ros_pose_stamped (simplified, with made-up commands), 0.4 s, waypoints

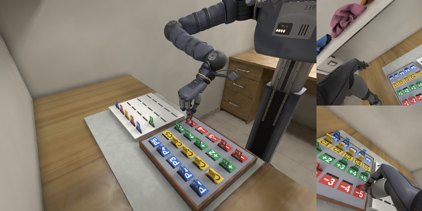R 499 -133 949, 6 0 -100, 98 -19 6, 0, tips 15 37 125, 17 51 126, 7 45 64, -10 42 57, -22 42 52. L 580 82 1328, 0 0 -100, -100 0 0, 96, tips 15 12 123, 21 -106 124, 4 -106 125, -13 -107 122, -28 -104 102. Base. Camera 917 211 1325, -52 -67 -53, -78 63 -3
right_pose: {position: {x: 0.4986, y: -0.1334, z: 0.9494}, orientation: {x: 0.771, y: 0.636, z: 0.022, w: 0.020}}
right_gripper: {position: 0.0000}
right_thumb: {thumb_x: 0.0154, thumb_y: 0.0371, thumb_z: 0.1249}
right_index: {index_x: 0.0169, index_y: 0.0514, index_z: 0.1256}
right_middle: {middle_x: 0.0066, middle_y: 0.0449, middle_z: 0.0640}
right_ring: {ring_x: -0.0102, ring_y: 0.0424, ring_z: 0.0570}
right_little: {little_x: -0.0216, little_y: 0.0417, little_z: 0.0520}
left_pose: {position: {x: 0.5802, y: 0.0816, z: 1.3284}, orientation: {x: 0.707, y: -0.707, z: -0.001, w: 0.000}}
left_gripper: {position: 0.0960}
left_thumb: {thumb_x: 0.0150, thumb_y: 0.0120, thumb_z: 0.1231}
left_index: {index_x: 0.0211, index_y: -0.1056, index_z: 0.1242}
left_middle: {middle_x: 0.0040, middle_y: -0.1062, middle_z: 0.1253}
left_ring: {ring_x: -0.0126, ring_y: -0.1069, ring_z: 0.1215}
left_little: {little_x: -0.0281, little_y: -0.1044, little_z: 0.1022}
base: {forward: 0.0000, left: 0.0000, turn_left: 0.000}

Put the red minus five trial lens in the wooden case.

right_pose: {position: {x: 0.4990, y: -0.1334, z: 0.9383}, orientation: {x: 0.771, y: 0.636, z: 0.022, w: 0.020}}
right_thumb: {thumb_x: 0.0179, thumb_y: 0.0474, thumb_z: 0.1219}
right_index: {index_x: 0.0174, index_y: 0.0474, index_z: 0.1243}
right_middle: {middle_x: 0.0066, middle_y: 0.0449, middle_z: 0.0639}
right_ring: {ring_x: -0.0103, ring_y: 0.0426, ring_z: 0.0567}
right_little: {little_x: -0.0211, little_y: 0.0413, little_z: 0.0524}
base: {forward: -0.0002, left: 0.0000, turn_left: 0.000}
